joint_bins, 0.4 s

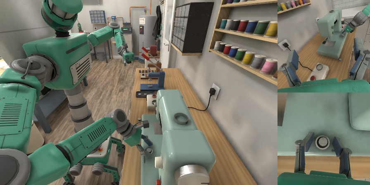R joints 61 69 91 128 21 68 86, 484 -370 80, 66 -12 -74, -17 -99 0, 47. L joints 119 59 46 140 -51 20 139, 416 104 333, 45 -88 -14, -89 -46 -2, 116. Torso joints 344. Camera 440 -730 605, 0 85 -52, 100 -1 -1

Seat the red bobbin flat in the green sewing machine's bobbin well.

130 130 129 131 130 130 127 109 128 128 128 128 128 128 128 255 128
